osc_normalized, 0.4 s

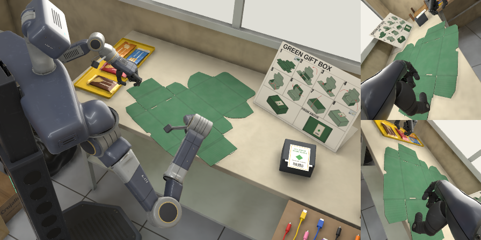R 447 -177 106, 6 11 -99, 50 85 12, 19, tips 17 23 106, 17 71 107, 6 43 74, -10 40 66, -22 39 59. L 420 202 106, 8 -9 -99, -63 77 -12, 20, tips 17 -23 106, 17 -71 107, 6 -44 74, -10 -40 66, -21 -39 59. Base. Camera -227 -1014 1263, 43 56 -71, 81 -59 2

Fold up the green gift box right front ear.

[0.002, -0.003, -0.040, 0.000, 0.000, 0.000, 0.60, 0.000, 0.000, 0.000, 0.000, 0.000, 0.000, 0.000, 0.000, 0.000, 0.000, 0.000, 0.000, 0.000, 0.000, 0.000, 0.000, -0.002, -0.040, 0.000, 0.000, 0.000, 0.60, 0.000, 0.000, 0.000, 0.000, 0.000, 0.000, 0.000, 0.000, 0.000, 0.000, 0.000, 0.000, 0.000, 0.000, 0.000, 0.000, 0.000, 0.000]
